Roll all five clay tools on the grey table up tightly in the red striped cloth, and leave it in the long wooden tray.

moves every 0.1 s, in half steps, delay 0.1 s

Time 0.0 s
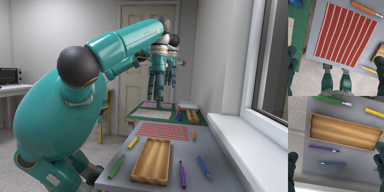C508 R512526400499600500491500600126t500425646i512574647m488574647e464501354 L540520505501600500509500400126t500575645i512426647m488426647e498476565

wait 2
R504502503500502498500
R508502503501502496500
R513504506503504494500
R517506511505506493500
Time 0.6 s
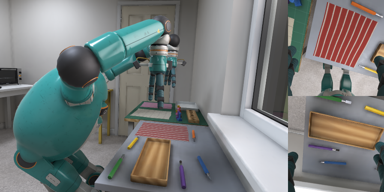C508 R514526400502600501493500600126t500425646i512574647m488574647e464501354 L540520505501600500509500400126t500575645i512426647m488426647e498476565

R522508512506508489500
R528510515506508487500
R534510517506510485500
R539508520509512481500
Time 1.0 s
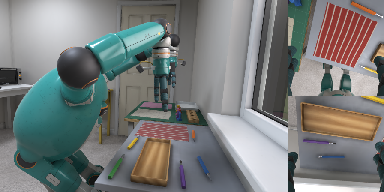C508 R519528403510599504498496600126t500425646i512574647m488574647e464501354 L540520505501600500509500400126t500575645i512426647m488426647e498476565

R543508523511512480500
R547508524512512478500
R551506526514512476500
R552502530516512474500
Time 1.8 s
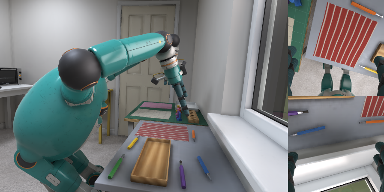C508 R542529416545587520510472596126t500425646i512574647m488574647e465502354 L540520505501600500509500400126t500575645i512426647m488426647e498476565

R551482547527506468500
R549478550530502466500
R545472552530498466500
R538468555532494466500
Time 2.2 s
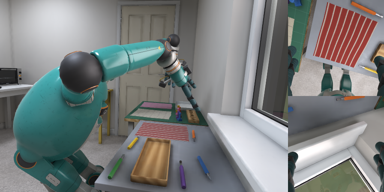C508 R553525427565568534504452588126t500425646i512574647m488574647e466504354 L540520505501600500509500400126t500575645i512426647m488426647e498476565

R530464555530490466500e504512499
R524464554528486466500e502508498
R519466549524482465500e502508498
R513468545518476462500e502508498
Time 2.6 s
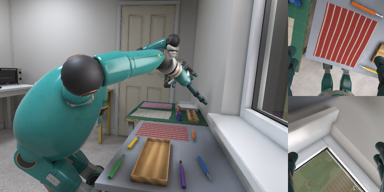C508 R560517439575541552483436575126t500425646i512574647m488574647e466506354 L540520505501600500509500400126t500575645i512426647m488426647e498476565

R508472540512474459500e504506501
R498476536508472459500e502504500
R486480536507470459500e500502500
R477484533507468459500
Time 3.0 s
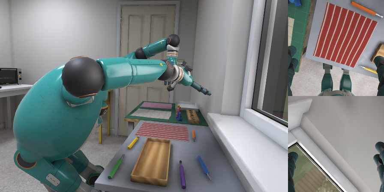C508 R560510449570511571447442561126t500425646i512574647m488574647e467507354 L540520505501600500509500400126t500575645i512426647m488426647e498476565

R464490533506466460500
R451492531504462460500
R436492531504458460500
R422488532504452462500
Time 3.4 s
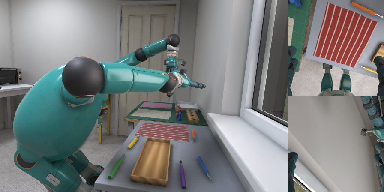C508 R549507456547490588417461540126t500425646i512574647m488574647e467507354 L540520505501600500509500400126t500575645i512426647m488426647e498476565

R414486533499448465500
R414488531492450470500e515506504
R421498528488452476500e517500505
R425510525481454479500e523504508
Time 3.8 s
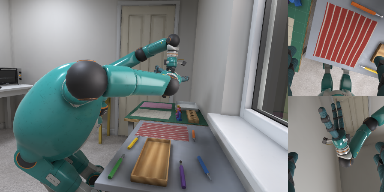C508 R530505463510487599402482507126t500425646i512574647m488574647e470508354 L540519505501600500509500400126t500575645i512426647m488426647e498476565

R428522517475456482500e521504507
R434532510468458483500e519498507
R439540503464460484500e523498510
R448546496460464486500e521494509
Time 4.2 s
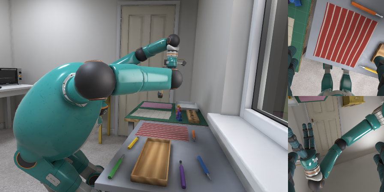C508 R515512466478509597403493478126t500425646i512574647m488574647e475508356 L540520505501600500509500400126t500575645i512426647m488426647e498476565

R460550486456470485500e520492511
R471552479454474485500e520490511
R482554473452480486500e519488511
R493552467450484486500e519488511
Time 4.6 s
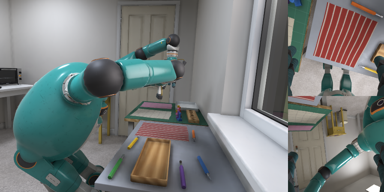C508 R508522462463539585407493463126t500425646i512574647m488574647e478507358 L540519505501600500509500400126t500575645i512426647m488426647e498476565

R502548460450490486500e518488513
R511542457450494486500e516484513
R519536454452500484500e514484512
R526528453454502485500e514484512
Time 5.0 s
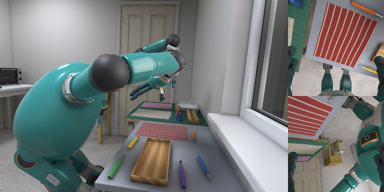C508 R510534451466573559409488461126t500425646i512574647m488574647e482503361 L540520505501600500509500400126t500575645i512426647m488426647e498476565

R528520452454506485500e512482512
R530514452456508483500e509482509
R532508452460510484500e505482507
R531502454464512484500e507484509
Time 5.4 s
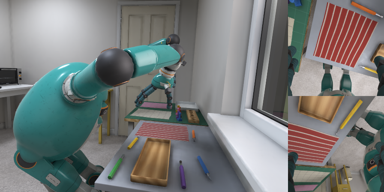C508 R516538440478592534405488470126t500425646i512574647m488574647e484499363 L540519505501600500509500400126t500575645i512426647m488426647e498476565

R529496458468512485500e507486509
R526494462472512487500e507486509
R526492466474512488500e505486507
R523490469478512486500e503488507
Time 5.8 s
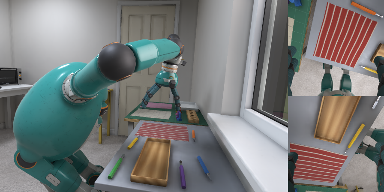C508 R522537432489598516402492480126t500425646i512574647m488574647e484497364 L540520505501600500509500400126t500575645i512426647m488426647e498476565

R518490475481510489500e501490504
R514490478483508491500
R513490482487508492500
R508494487491506494500
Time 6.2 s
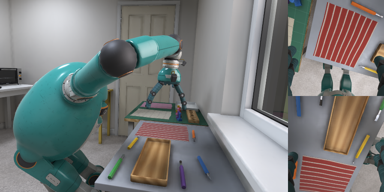C508 R526535426497600503401498488126t500425646i512574647m488574647e485495366 L540520505501600500509500400126t500575645i512426647m488426647e498476565

R505496493494504497500
R503498496
hold
hold
R507502509t500504500i500496500m500496500 L494512527500480500500t500496500i500504500m500504500
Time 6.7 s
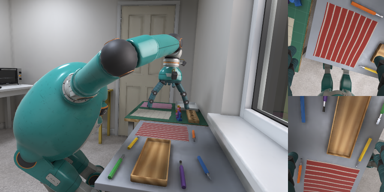C508 R527534425500600500400500491126t500425646i512574647m488574647e485494366 L540520505501600500509500400126t500575645i512426647m488426647e498476565

R515504519t500512500i500488500m500488500 L489526555500458500500t500488500i500512500m500512500
R526506530 L487532571500448500500t500488500i500512500m500512500
R531508537500500498500t500510499i500490499m500490499 L487532569500448500500t500490500i500511500m500511500
R536510540t500507500i500489500m500489500 L487532569500448500500t500493500i500511500m500511500
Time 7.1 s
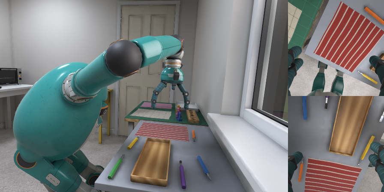C508 R531535429499600500400499491111t500435646i512563647m488563647e489494369 L539524515501600500534499406111t500565646i512437647m488437647e495477575

R540510545t500506500i500489500m500489500e540494539 L487532569500446502500t500495500i500511500m500511500
R541510549t500506500i500488500m500488500 L487532569500446502500t500495500i500511500m500511500
R541510549t500506500i500489500m500489500 L487530569500448500500t500494500i500511500m500511500e466506551
R541512547t500507500i500488500m500488500 L485530569502448500500t500492500i500511500m500511500e464506549
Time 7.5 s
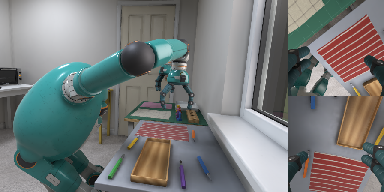C508 R539537438500600500400500491090t500444646i512550647m488550647e498494377 L536531529500600499568499426090t500557646i512450647m488450647e488480588

R541510547t500508500i500488500m500488500 L485530569502448500500t500491500i500511500m500511500e464510547
R543510549t500509500i500488500m500488500 L487532569500448500500t500491500i500512500m500512500e464514547
R541510549t500509500i500488500m500488500 L487532569500448500500t500491500i500512500m500512500e463516545
R538510544t500509500i500488500m500488500 L487532569500446502500t500491500i500512500m500512500e463516541
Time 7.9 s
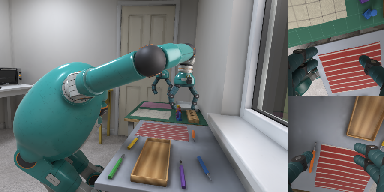C508 R549540450500600500400500491063t500454646i512535647m488535647e509495390 L532538546501600500593499463064t500546646i512465647m488465647e478483601

R533508538t500509500i500488500m500488500 L487530569500446502500t500491500i500513500m500513500
R526504530t500512500i500494500m500494500 L485530567500448500500t500489499i500506499m500506499
R519506523t500512500i500495500m500495500 L486528561502454500500t500488499i500506499m500506499
R510504512t500513500 L492516537502472500500t500488500i500503500m500503500
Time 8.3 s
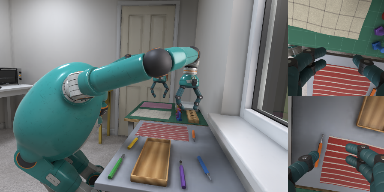C508 R555541458500600500400500491039t500467646i512523647m488523647e513495398 L529545561500600500600500501040t500534646i512477647m488477647e470487609

Rt500503499i500496499m500496499 L498506512t500498500i500502500m500502500
Rt500512496i500489497m500489497 Lt500489496i500510497m500510497
Rt500504499i500498499m500498499 Lt500497500i500501500m500501500
Rt500510497i500495498m500495498 Lt500490497i500506498m500506498 B500500499
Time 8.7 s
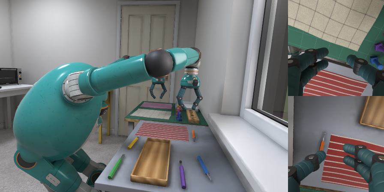C508 R556542459500600500400500491025t500476645i512518646m488518646e513495398 L529547564500600500600500509027t500525645i512481646m488481646e469487610

Rt500498501i500504501m500504501 Lt500502501i500497501m500497501 B498502490
Rt500498502i500505502m500505502 L500500500t500495499i500503499m500503499 B494505474
Ri500505502m500505502 Lt500502502i500495501m500495501 B489508456
Li500496501m500496501 B486511443
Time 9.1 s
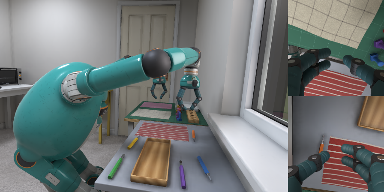C508 R554542455500600500400500494021t500480644i512518646m488518646e509495396 L530547561500600500600500506020t500520644i512483645m488483645e472487609

B485512437
B486512438
B488510446
R502500500 B490507460
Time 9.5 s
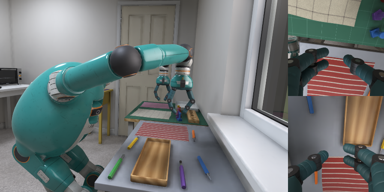C508 R538542432500600500401500514024t500478646i512520647m488520647e479495382 L536547541500600500599500486024t500521645i512480646m488480646e490487598

B494504478
hold
hold
hold
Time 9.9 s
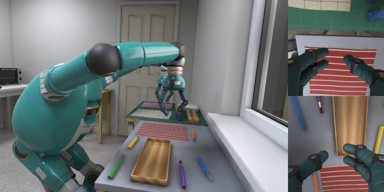C508 R532541426501600500402500520024t500479646i512520647m488520647e474495381 L536546535500600500598500480024t500521645i512480646m488480646e493487596

hold
hold
hold
hold
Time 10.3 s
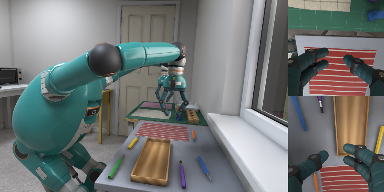C508 R533542426500600500402500520024t500479646i512520647m488520647e474495381 L536547535500600500598500480024t500521645i512480646m488480646e493487596

L516508478
L532516452
L548524427500502500500
L561530408
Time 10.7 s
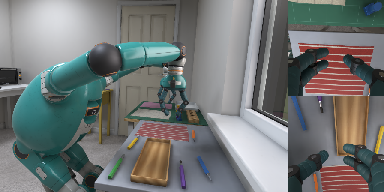C508 R533542426500600500402500520024t500479646i512520647m488520647e474495381 L543550526500600500598500480024t500521645i512480646m488480646e500487587

L569534397
L571536394500502500500
L571536394e546520378
L571536394498502498500e538530372
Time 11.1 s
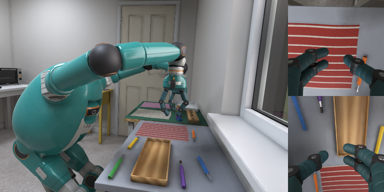C508 R533542426500600500402500520024t500479646i512520647m488520647e474495381 L558557504499600501598501478024t500521645i512480646m488480646e512491562

L566532401
L561532410
L550532429
L534534449
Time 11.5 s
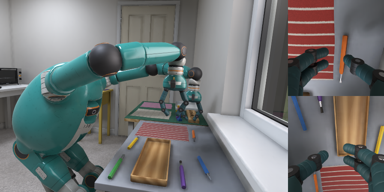C508 R533542426500600500402500520024t500479646i512520647m488520647e474495381 L570565485499600500598501478024t500521645i512480646m488480646e517501536

L518524473498502498500
L507512491
L505504495500502500500t500503500
L503502494
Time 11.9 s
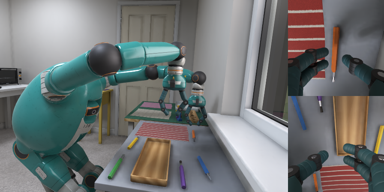C508 R532541427500600500402500519024t500479646i512520647m488520647e474495381 L573568482501600499598499478022t500519645i512480646m488480646e517504532

Lt500504500
Lt500505501
L501512492t500506501
L498530488502504502500t500507501
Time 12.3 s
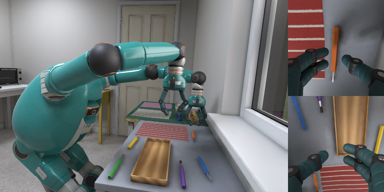C508 R532541427500600500402500520024t500479646i512520647m488520647e474495381 L573568482501600499598499479022t500519645i512480646m488480646e517504532

L496544485
L494546485503506505500t500506501
L495540491
L496534501t500499500
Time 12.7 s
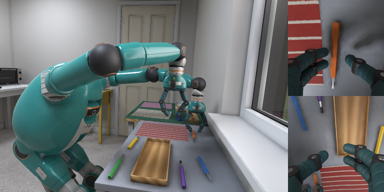C508 R533542426500600500402500520024t500478646i512520647m488520647e474495381 L572576479500600499597500477028t500525646i512480646m488480646e517508531

L497522504t500497499
L500508502
hold
L500500500t500499500
hold
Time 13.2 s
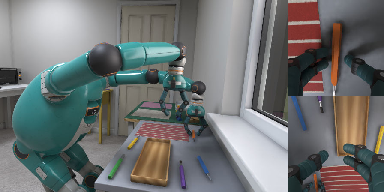C508 R533542426500600500402500520024t500479646i512520647m488520647e474495381 L572580480500600500597500476025t500522645i512480646m488480646e517511530

L500502500
L500504500
L500504500
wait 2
Lt500495500i500504500m500504500
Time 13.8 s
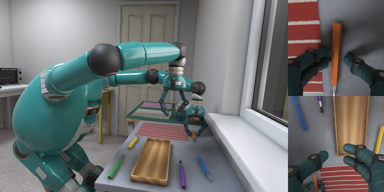C508 R533542426500600500402500520024t500479646i512520647m488520647e474495381 L572581480500600500597500476025t500522645i512480646m488480646e518511530

L500500500
Li500504500m500504500
Lt500495500i500504500m500504500
Lt500496500i500504500m500504500
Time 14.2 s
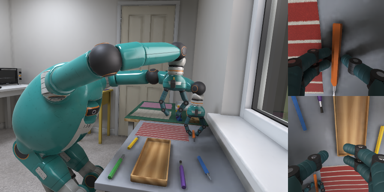C508 R533542426500600500402500520024t500479646i512520647m488520647e474495381 L572581480500600500597500476015t500516645i512484646m488484646e518511530

Lt500495500i500504500m500504500
Lt500500501i500504500m500504500
Lt500498499i500501499m500501499
Lt500495498i500503499m500503499
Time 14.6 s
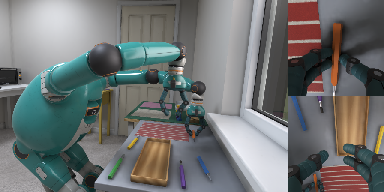C508 R533542426500600500402500520024t500479646i512520647m488520647e474495381 L572580480500600500597500476011t500515646i512486647m488487647e518511530

L502500500t500492496i500504498m500504498
L502494500i500505498m500505498
L500488500t500493497i500506498m500506498
L500470500
